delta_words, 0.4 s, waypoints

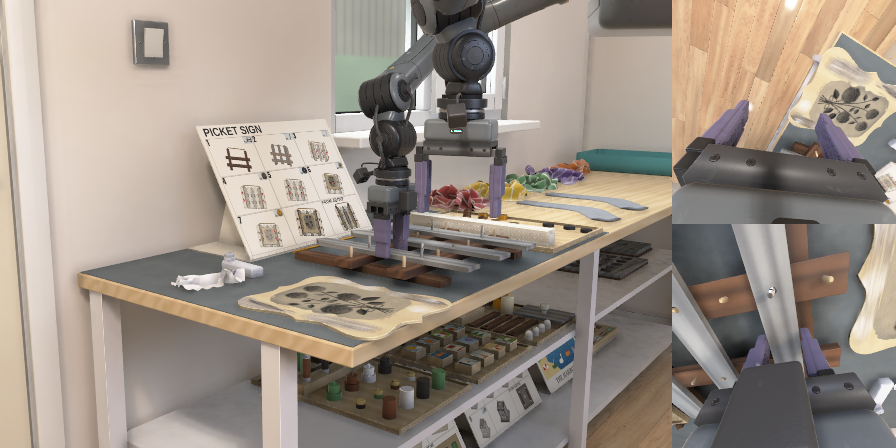R 106 309 1379, 0 100 -1, -64 0 -77, 46. L 175 173 1052, 0 100 0, -91 0 41, 94. Base. Camera 354, 0 19 98, 100 0 0

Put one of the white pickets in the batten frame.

R right 6 up 38 away 10 open 8 B500500500
